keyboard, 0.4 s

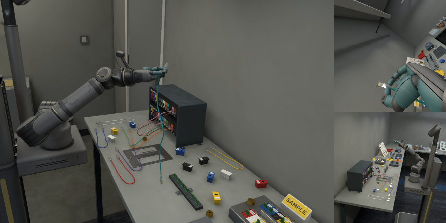R 5 196 913, 88 -19 45, 46 2 -89, 2, tips 15 28 90, 15 47 92, 5 38 52. Base. Camera 706, 2 36 93, 100 -5 0

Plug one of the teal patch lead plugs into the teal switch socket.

> x2 thumb -1 -6 4 index -2 5 4
